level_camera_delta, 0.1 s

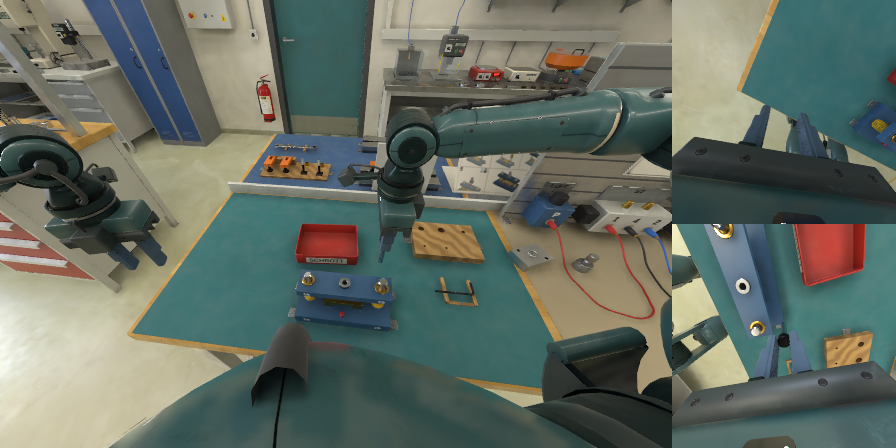R 98 340 293, 0 100 1, 9 -1 100, 17. L -351 339 244, 0 100 1, 98 0 18, 38. Base. Head -10 45. Camera 520, 0 71 71, 100 0 0

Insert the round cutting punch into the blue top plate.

R452493472500500500483 L500500500500500500500 B500500500
